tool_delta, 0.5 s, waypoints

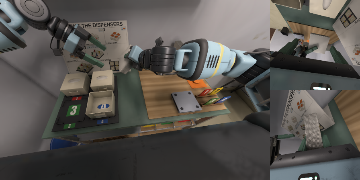R -23 273 380, -51 49 71, 75 65 10, 38. L -145 235 350, 69 72 9, -11 -2 99, 110. Base. Head -8 55. Camera 1302, 0 82 57, 100 0 0

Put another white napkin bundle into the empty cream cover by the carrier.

R469471493506500507497 L478502516500498498500
